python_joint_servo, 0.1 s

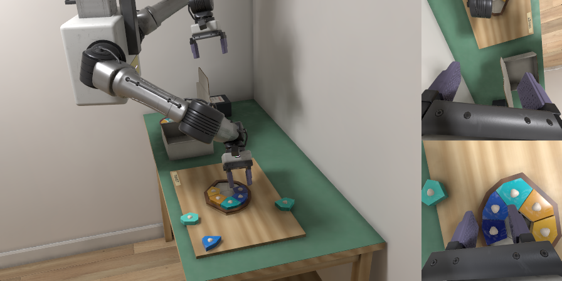R joints 73 32 -115 102 53 -97 -20, 458 -247 76, 12 -60 -79, -98 -19 0, 51. L joints 116 27 -93 125 -75 71 -5, 369 11 456, 13 -24 -96, -96 20 -18, 94. Torso joints 512. Base. Camera 437 -1509 877, -5 89 -45, 100 3 -5
right.servo_j([1.274, 0.565, -2.003, 1.772, 0.920, -1.687, -0.345])
right.gripper.move(0.051)
left.servo_j([2.026, 0.477, -1.622, 2.186, -1.312, 1.245, -0.083])
left.gripper.move(0.094)
torso.move(0.512)
base.move(0.000, 0.000, 0.000)

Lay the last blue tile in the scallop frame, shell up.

right.servo_j([1.290, 0.679, -1.986, 1.836, 0.961, -1.707, -0.289])
right.gripper.move(0.068)
left.servo_j([2.026, 0.476, -1.622, 2.185, -1.313, 1.245, -0.082])
